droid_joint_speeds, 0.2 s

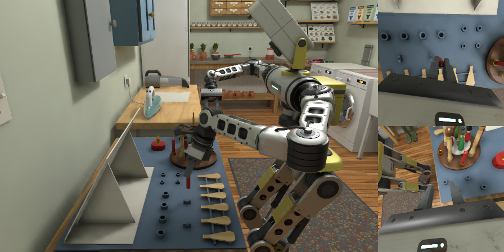R joints 64 91 -71 117 -49 67 -76, 330 -267 162, 0 71 -71, 100 0 0, 39. L joints 74 64 -79 117 -110 75 39, 457 248 111, 34 -9 -94, -25 -97 0, 13. Torso joints 368. Base. Camera 461 1005 562, -1 -94 -35, -100 1 0

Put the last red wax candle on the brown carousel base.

[0.00, 0.00, 0.00, 0.00, 0.00, -0.01, 0.00, 0.65, 0.17, -0.26, -0.21, 0.61, -0.21, 0.26, 0.87, 1.00, 0.002, 0.000, 0.000, 0.00]
